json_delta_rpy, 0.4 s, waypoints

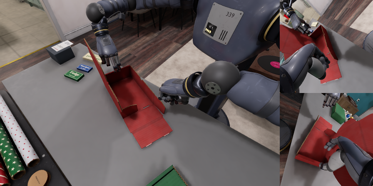R 514 -190 123, 0 -2 -100, 10 99 -2, 53, tips 15 13 125, 23 80 126, 7 80 126, -10 40 65, -21 39 59. L 416 115 117, 10 1 -99, -13 99 0, 0, tips 21 -44 80, 17 -47 124, 6 -44 74, -10 -40 66, -23 -39 60. Base. Camera 644 337 526, -28 -59 -75, -88 47 -5

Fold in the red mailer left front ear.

{"right": {"position": {"x": 5.4, "y": 38.8, "z": -22.3}, "rotation": {"roll": 0.9, "pitch": -0.1, "yaw": -1.4}, "thumb": {"thumb_x": 0.1, "thumb_y": 0.1, "thumb_z": 0.0}, "index": {"index_x": 0.0, "index_y": -0.3, "index_z": 0.0}, "middle": {"middle_x": 0.0, "middle_y": -0.3, "middle_z": 0.0}, "ring": {"ring_x": 0.0, "ring_y": 0.1, "ring_z": 1.1}, "little": {"little_x": 0.2, "little_y": 0.1, "little_z": -0.3}}, "left": {"position": {"x": 0.3, "y": 0.3, "z": -0.3}, "rotation": {"roll": 0.1, "pitch": 0.1, "yaw": 0.1}, "thumb": {"thumb_x": 0.3, "thumb_y": -0.3, "thumb_z": -0.4}, "index": {"index_x": -0.5, "index_y": -0.7, "index_z": 0.6}, "middle": {"middle_x": -0.1, "middle_y": 0.6, "middle_z": 0.3}, "ring": {"ring_x": -0.2, "ring_y": 0.4, "ring_z": 0.6}, "little": {"little_x": 0.0, "little_y": 0.0, "little_z": -0.1}}}
